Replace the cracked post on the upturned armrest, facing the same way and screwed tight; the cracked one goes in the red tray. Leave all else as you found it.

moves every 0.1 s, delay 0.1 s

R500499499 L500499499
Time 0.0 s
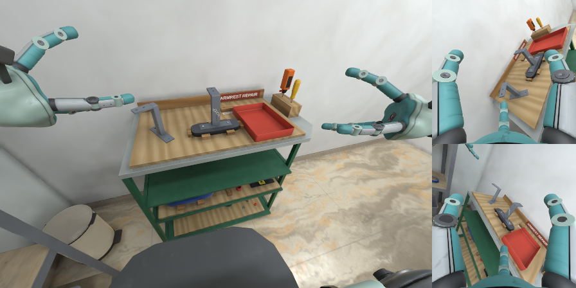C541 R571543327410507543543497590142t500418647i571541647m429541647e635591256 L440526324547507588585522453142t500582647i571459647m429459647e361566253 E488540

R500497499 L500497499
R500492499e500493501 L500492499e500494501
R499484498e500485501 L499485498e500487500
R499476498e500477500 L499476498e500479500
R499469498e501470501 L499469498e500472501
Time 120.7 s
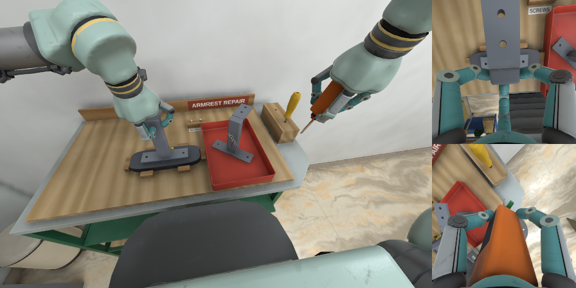C549 R566555325503596528549523416042t500472645i528516646m477512646e625523286 L455574325498598522582489557025t500531634i525485632m498499630e390522289 E492548

hold
L500499497502500500500
L500500494504500501500
L500501492506500501500
Rt499529485i462478476 L500501491506500501500
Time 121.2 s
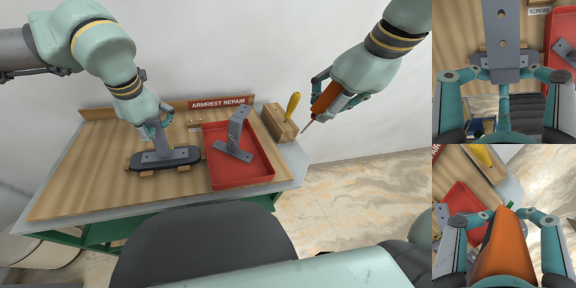C549 R566555325503596528549523416042t500472645i528516646m477512646e625523286 L456574325497597524582488557025t500531634i525485632m498499630e390522289 E492548

L500500493505500500500i493507496m503501498
hold
L500499498
hold
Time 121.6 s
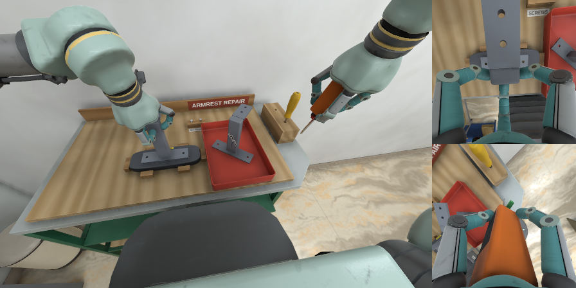C549 R566555325503596528549523416042t500472645i528516646m477512646e625523286 L456575323497596529582486556025t500531634i525485632m498499630e390522289 E492548

hold
hold
Li493508495
L500499498
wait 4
Lt500497499i496504498m501500500
Lt500501500i499500500m501500500
Lt500501501i501499500m499499500
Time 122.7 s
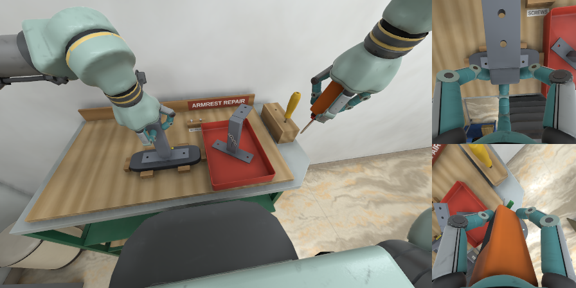C549 R566555325503596528549523416042t500472645i528516646m477512646e625523286 L456575323497596529582486556025t500532634i525485632m498499630e390522289 E492548

Lt500503504i503499500m497498500
L499499499t500503505i504498502m496498500
Lt500507509i507496508m488494501
Lt500507509i507496509m479488502
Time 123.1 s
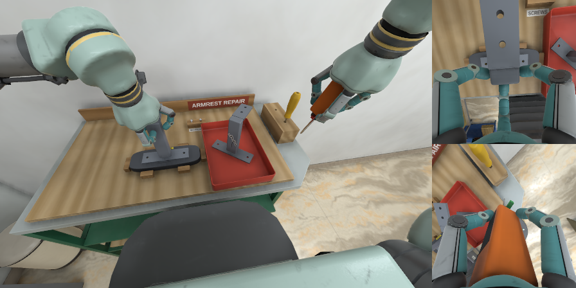C549 R566555325503596528549523416042t500472645i528516646m477512646e625523286 L456575323497596529582486556032t500535638i528484634m496498630e390522289 E492548

Lt500504504i503498504m474485508
Lt500502499i500500499
Lt500497495
Lt500498495
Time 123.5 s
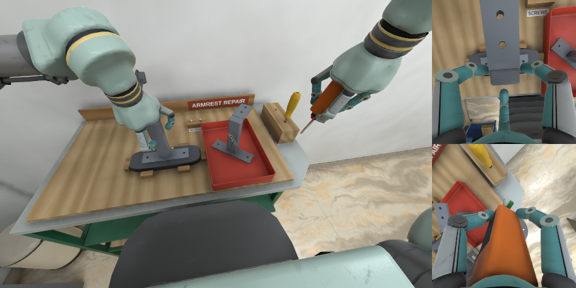C549 R566555325503596528549523416042t500472645i528516646m477512646e625523286 L456575323497596529582486556058t500541643i532481639m471483638e390522289 E492548

Lt500497496
Lt500497497
Lt500499499
hold
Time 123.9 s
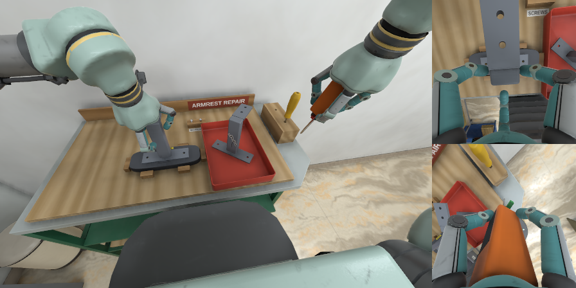C549 R566555325503596528549523416042t500472645i528516646m477512646e625523286 L456575323497596529582486556057t500536638i532481638m468482638e390522289 E492548

hold
L499491499
L499483499
L499472499
L500466498
L500467498
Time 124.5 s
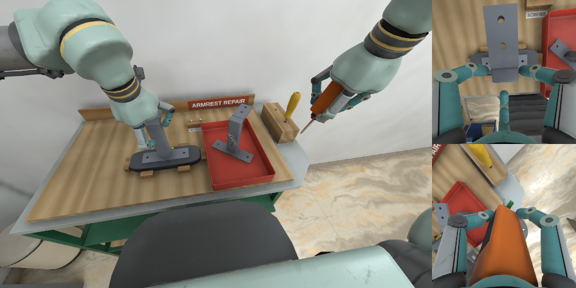C549 R566555325503596528549523416042t500472645i528516646m477512646e625523286 L456571323497596529582486556057t500537638i532481638m468482638e390520288 E492548

L500473498
L499483499
hold
hold
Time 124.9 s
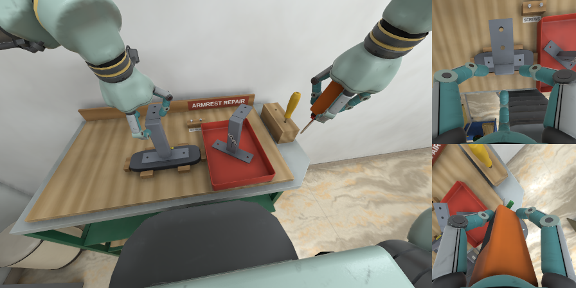C549 R566555325503596528549523416042t500472645i528516646m477512646e625523286 L456563323497596529582486556057t500537638i532481638m468482638e391515286 E492548

hold
L499498498
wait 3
L501498502499497499500t500495496i492504494m507504494
L503496506498494498500t500488494i489506494m510505494
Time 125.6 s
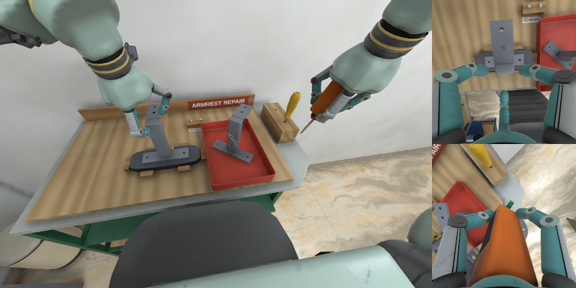C549 R566555325503596528549523416042t500472645i528516646m477512646e625523286 L456562323497596529582486556057t500537638i532481638m468482638e391514286 E492548

L509494514496489496500i490506495m509505495
L515492521495485495500i492505498m508504498
L521492529494481493500
L525493533493478492500t500498500i496503500m505503500
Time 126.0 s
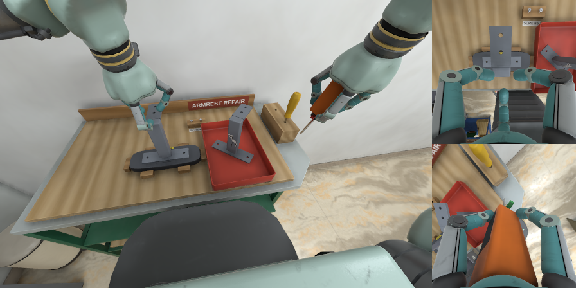C549 R566555325504596528549523416042t500472645i528516646m477512646e625523286 L458561327497597525576485564034t500525633i521487633m478487633e394514288 E492548

L527495536493477491500t500498500i496502500m504503500
L528498537493477491500t500494500i496502500m504502500
L528502537493477491500t500497499i499501499m501501499
L527506537493477492500t500495498i496503497m504502497
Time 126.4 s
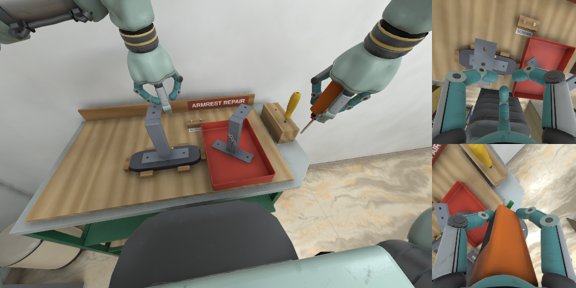C549 R566555325503596528549523416042t500472645i528516646m477512646e625523286 L467559337501598517557485581024t500523633i517490632m483490633e404514295 E492548

L525512536493477492500t500499500i500501500m501500500
L522517535493477492500t500498499i496502498m504502498
L518523533493477491500t500499501i501499502m499500502
L513528531493477491500t500498499i498501499m502502499
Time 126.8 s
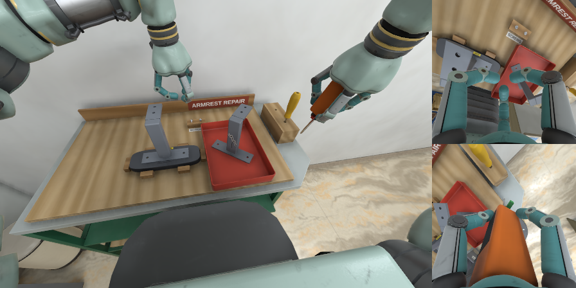C549 R566555325503596528549523416042t500472645i528516646m477512646e625523286 L475562349506599510534489593019t500519632i515492631m486491631e415518302 E492548

L507533529493477491500t500499501i501499502m498499502
L502537527493477491500i501499501m499499501
L497539525493477491500
L493540524493477491500
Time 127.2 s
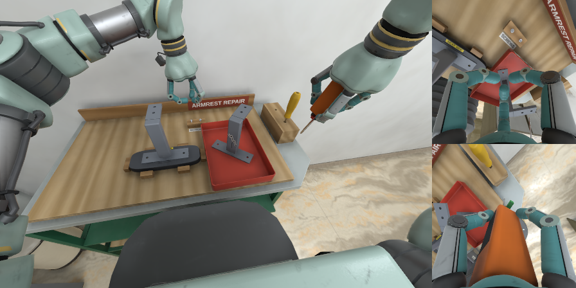C549 R566555325503596528549523416042t500472645i528516646m477512646e625523286 L479572359514599504510495599017t500518632i514492632m486492632e421528307 E492548

L490541523493477492500
L487542522493477492500
L486542521493477492500
L485541520493477491500
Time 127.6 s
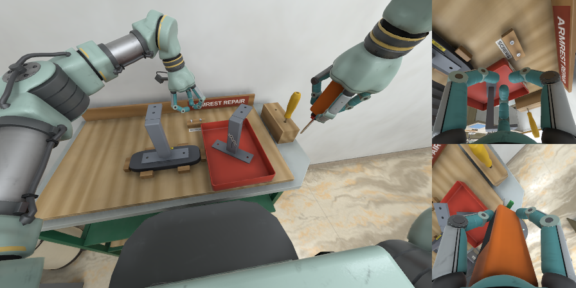C549 R566555325503596528549523416042t500472645i528516646m477512646e625523286 L477585366522598501485503599018t500518632i515491632m485491633e421539310 E492548

L486538517493478492500
L488533514494480493500
L492525509495484494500
L495517505497489496500
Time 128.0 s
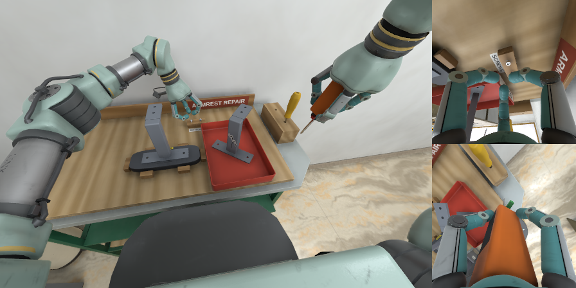C549 R566555325503596528549523416042t500472645i528516646m477512646e625523286 L473597372531595499463513592018t500518632i515491632m485491633e421549311 E492548

L498509502498493497500
hold
L499500499
hold
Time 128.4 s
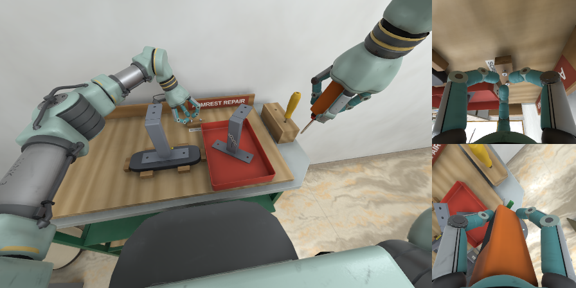C549 R566555325503596528549523416042t500472645i528516646m477512646e625523286 L472602374534594499454517587018t500518632i515491632m485491633e421553311 E492548

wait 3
L500502498
L500506499
L501509499
L501509499
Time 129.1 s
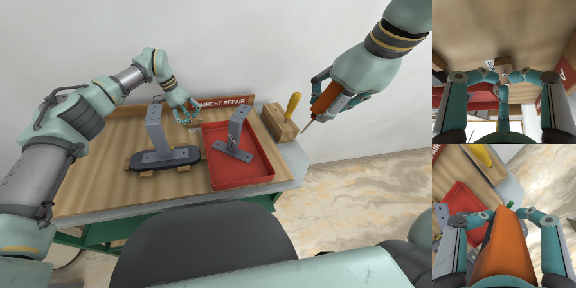C549 R566555325503596528549523416042t500472645i528516646m477512646e625523286 L472603374535594500454517587018t500518632i515491632m485491633e421553311 E492548

L501508498
L500506498
hold
hold
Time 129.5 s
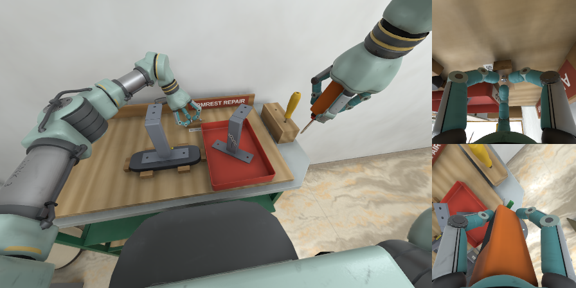C549 R566555325503596528549523416042t500472645i528516646m477512646e625523286 L473606375535594499454518587018t500518632i515491632m485491633e421555311 E492548

hold
Lt500496500i497502500m503502500
Lt500495500i496503500m504503500
hold
Lt500496500i496503500m504503500
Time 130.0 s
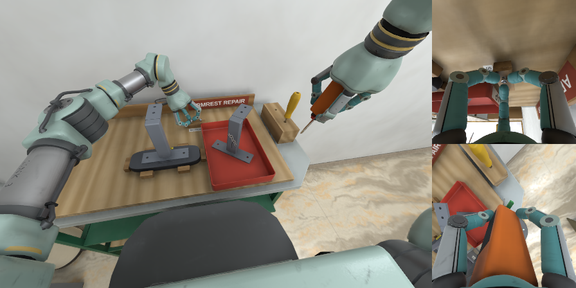C549 R566555325503596528549523416042t500472645i528516646m477512646e625523286 L472606375535594500454517587014t500515632i513492632m487493633e421555311 E492548

Lt500496500i496502500m505502500
Lt500496500i496502500m500499500
Lt500501500i498501500
Lt500500499i499501499m502502498
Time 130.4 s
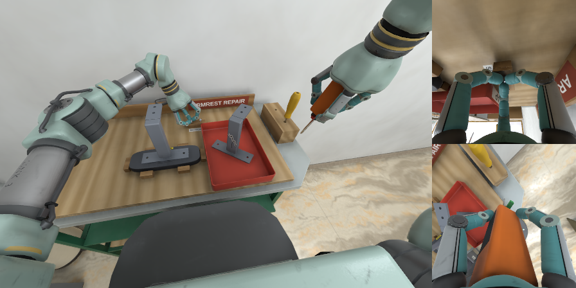C549 R566555325503596528549523416042t500472645i528516646m477512646e625523286 L473606375535594500454517587006t500511633i509495633m490494634e421555311 E492548

hold
Li499501499m503502499
hold
L499500498
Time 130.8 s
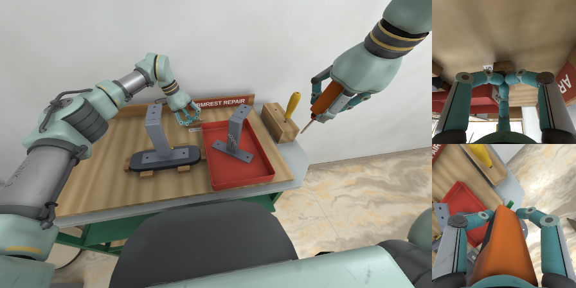C549 R566555325503596528549523416042t500472645i528516646m477512646e625523286 L473606375535594500454518587006t500511632i509495632m490494632e421555311 E492548

hold
Lt500499500
hold
hold
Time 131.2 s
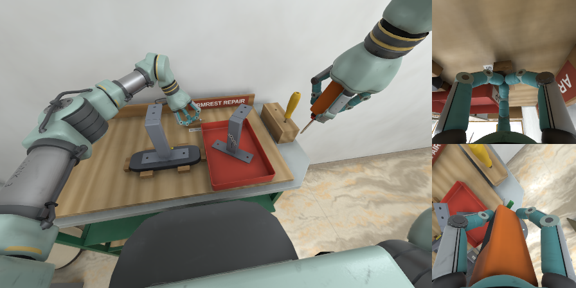C549 R566555325503596528549523416042t500472645i528516646m477512646e625523286 L473606375535594500454517587005t500511632i508495632m490494633e421555311 E492548

hold
L499501498
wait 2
L499500498500500498500
L498499499500500495500
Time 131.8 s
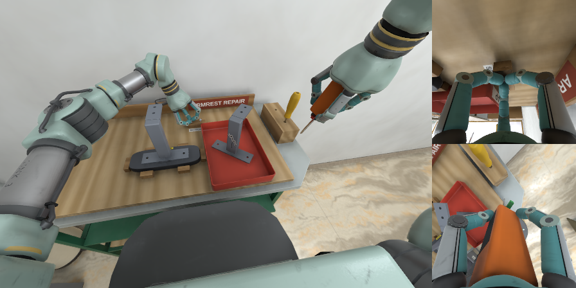C549 R566555325503596528549523416042t500472645i528516646m477512646e625523286 L473606375535594500454517587005t500511632i508495632m490494633e421555311 E492548

L498498499500500492500
L498497499500500490500
L498496498500500490500
L499494498500500491500
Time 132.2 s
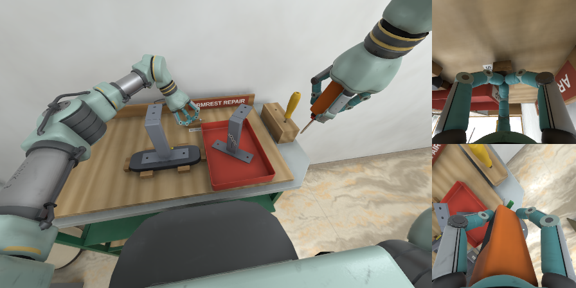C549 R566555325503596528549523416042t500472645i528516646m477512646e625523286 L472606375540591500455520587005t500511633i508495632m490494633e419557310 E492548

L499491498500500493500
L499489498
L499486498
L499483498501501499500
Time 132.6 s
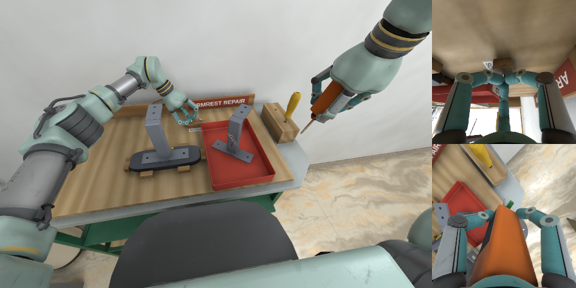C549 R566555325503596528549523416042t500472645i528516646m477512646e625523286 L473604375548588499457524587005t500511633i508495632m490494633e417558310 E492548

L499481496501506499500
L499483492500512499500
L499487487500518500500
L500492482499523500500
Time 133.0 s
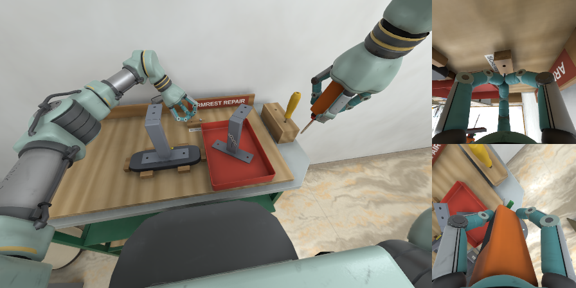C549 R566555325503596528549523416042t500472645i528516646m477512646e625523286 L473599374549587498461524589005t500511633i508495632m490494633e417555310 E492548

L500495478500525500500
L502498475499526499500
L502500474499526499500
L503501473499527499500
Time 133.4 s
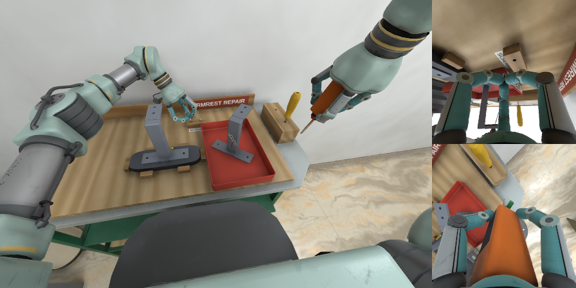C549 R566555325503596528549523416042t500472645i528516646m477512646e625523286 L473598368547587485484525596005t500511633i508495632m490494633e420552311 E492548

L504502474499527500500
L505502474500527500500
L506501474500527500500
L505500474500526499500
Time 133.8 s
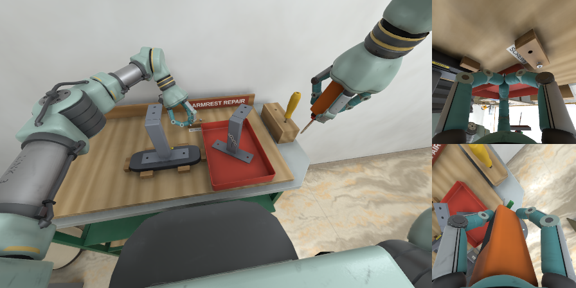C549 R566555325503596528549523416042t500472645i528516646m477512646e625523286 L474599361541587472512526596005t500511633i508495632m490494633e423550311 E492548

L505498474499526499500
L504498473499526499500
L503496473499527500500e512495502
L502496473500527500500
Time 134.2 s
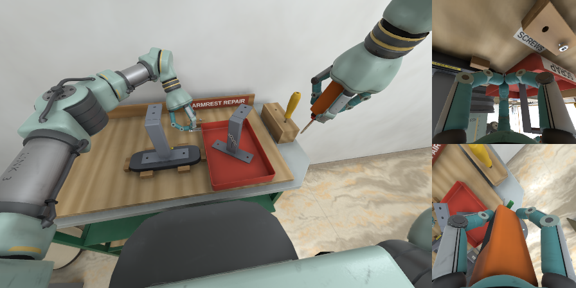C549 R566555325503596528549523416042t500472645i528516646m477512646e625523286 L476599353532586461538526589005t500511633i508495632m490494633e425548312 E492548

L500495474500527500500
L498495474500526500500
L497495473499526499500
L495495473499526499500
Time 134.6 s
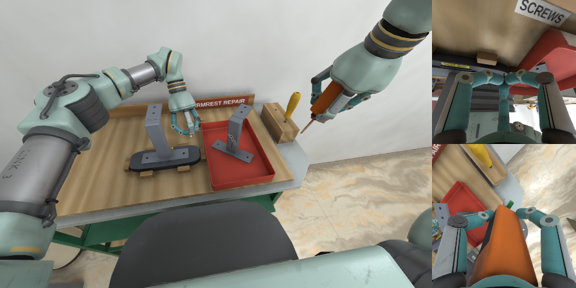C549 R566555325503596528549523416042t500472645i528516646m477512646e625523286 L476598345520586454562526574005t500511633i508495632m490494633e426546312 E492548

L494496473499526499500
L493497474499526500500
L492499475499525500500
L493500478500522500500
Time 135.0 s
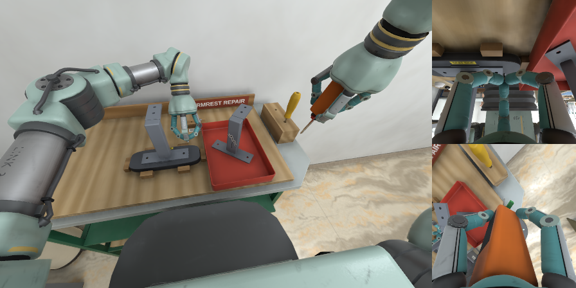C549 R566555325503596528549523416042t500472645i528516646m477512646e625523286 L474597337507586449580526554005t500511633i508495632m490494633e426543312 E492548

L493504480500517500500
L494505483
L496505488500505500500
hold
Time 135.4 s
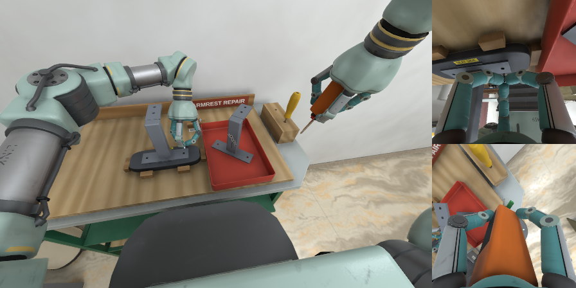C549 R566555325503596528549523416042t500472645i528516646m477512646e625523286 L472598331496586449590526536005t500511633i508495632m490494633e424540311 E492548

hold
L499499498
hold
hold
hold
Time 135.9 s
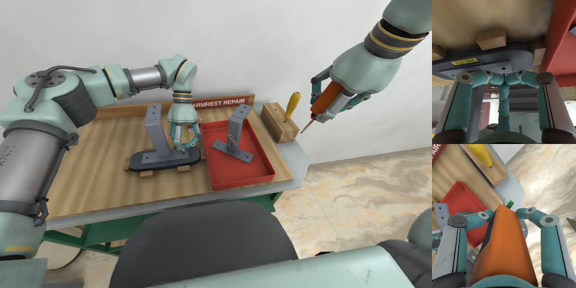C549 R566555325503596528549523416042t500472645i528516646m477512646e625523286 L471599330495586449590526535005t500511633i508495632m490494633e423541311 E492548

L498503497504500499500
L497506496507500499500
L497507495507500499500
L498506495505500499500
L499504496
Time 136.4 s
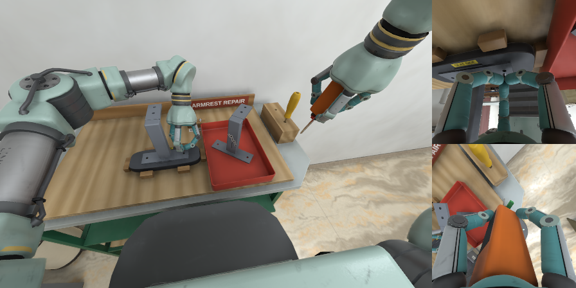C549 R566555325503596528549523416042t500472645i528516646m477512646e625523286 L471600329495588453590524536005t500511633i508495632m490494633e420542310 E492548

L499503497
L499502498
L499502498
hold
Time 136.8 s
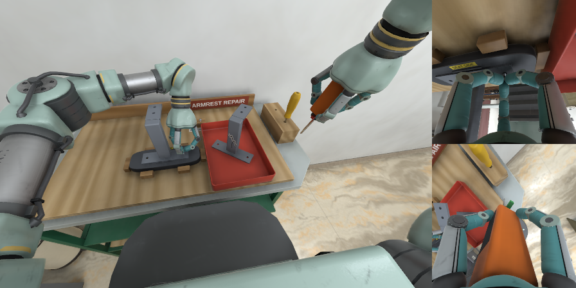C549 R566555325503596528549523416042t500472645i528516646m477512646e625523286 L471602329496589455590522536005t500511633i508495632m490494633e419544310 E492548

hold
hold
hold
L499501499
L499502499
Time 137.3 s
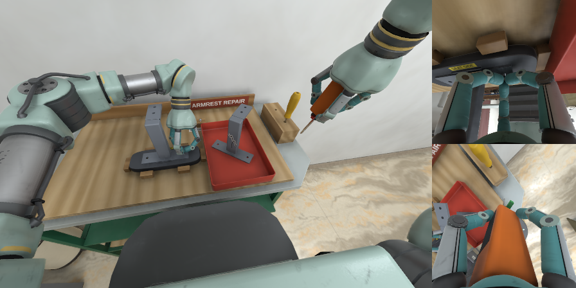C549 R566555325503596528549523416042t500472645i528516646m477512646e625523286 L471602328496589455590522536005t500511633i508495632m490494633e419544310 E492548

L499503499
L500502499
hold
hold
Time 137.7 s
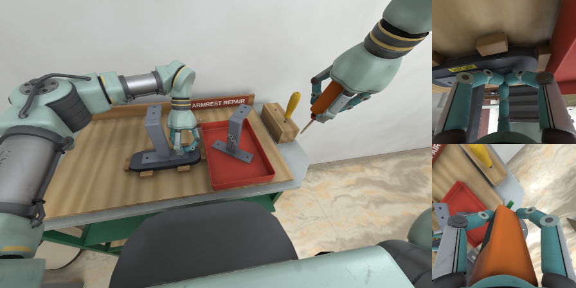C549 R566555325503596528549523416042t500472645i528516646m477512646e625523286 L471603329496589455590522536005t500511632i508495632m490494633e419544310 E492548

hold
L499500499
L499499499
L498499498
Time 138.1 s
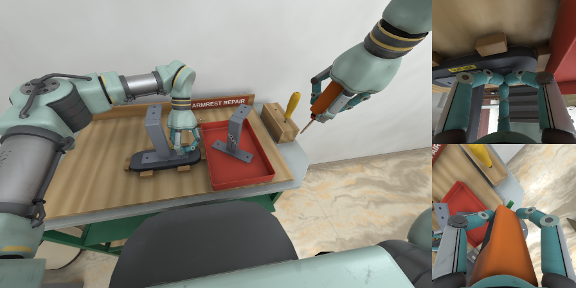C549 R566555325503596528549523416042t500472645i528516646m477512646e625523286 L471603329496589455590522536005t500511632i508495632m490494633e419544310 E492548

L497499498
L497499498
hold
L498500498
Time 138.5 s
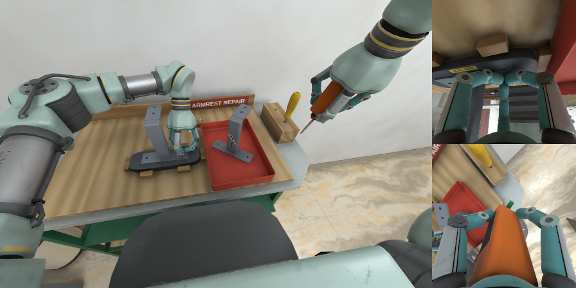C549 R566555325503596528549523416042t500472645i528516646m477512646e625523286 L470603329496589455590522536005t500511633i509495633m490494633e419544310 E492548

L499501498
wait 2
Li499500500
Li499500500m501500500
Lt500501500i501500500m499500500
Lt500503500i502499500m498499500
Lt500504500i504498500m497498500
Lt500505500i505497500m495497500
Lt500507501i507496501
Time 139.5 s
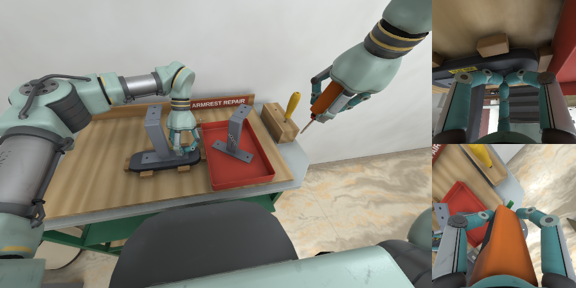C549 R566555325503596528549523416042t500472645i528516646m477512646e625523286 L470604329496589455590522536009t500513632i510494632m488493633e419545310 E492548

Li507496501
Lt500506502
Li505497502
hold
Lt500503502
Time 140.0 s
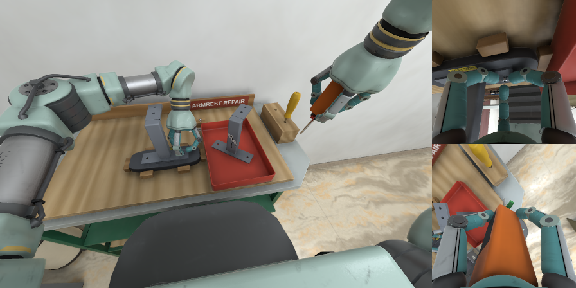C549 R566555325503596528549523416042t500472645i528516646m477512646e625523286 L470603329496589455590522536020t500518632i516491631m485491633e418545310 E492548

L499500499t500500501i501500501m501501499
L499498499t500499500i500501500
L499496499
L499493499
L499489500m501500500
L499486500
L499485501t500499501i499500501m499499501
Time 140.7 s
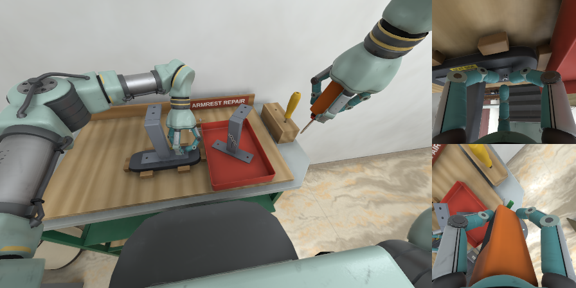C549 R566555325503596528549523416042t500472645i528516646m477512646e625523286 L470602329496589455590522536019t500518632i516491632m486492632e419544310 E492548

Li499500500m501500500
L500493500t500500501i499500501m499499501
hold
hold
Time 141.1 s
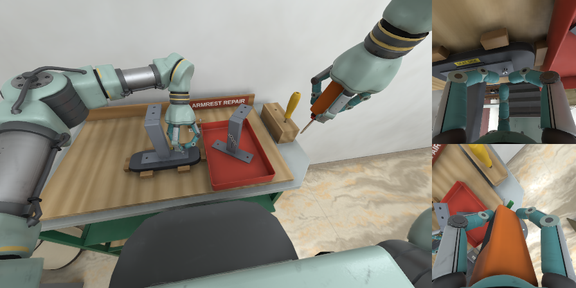C549 R566555325503596528549523416042t500472645i528516646m477512646e625523286 L470599329496589455590522536018t500517633i515491632m486492632e419541310 E492548

Lm499500500
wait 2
L501498502500498500500
L503497507501495500500
L505497512501490501500
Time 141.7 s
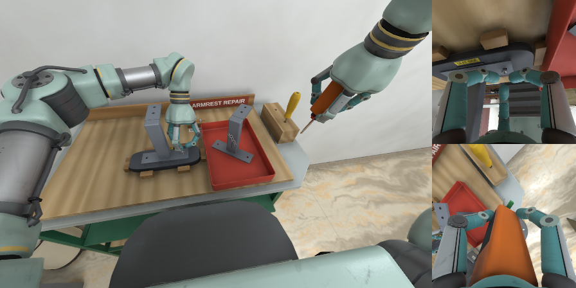C549 R566555325503596528549523416042t500472645i528516646m477512646e625523286 L471598330496589455590523537019t500518633i515491633m485491633e420541310 E492548

L506497516501485501500
L507497519501480501500
L507497521501477501500
L508497522502475501500
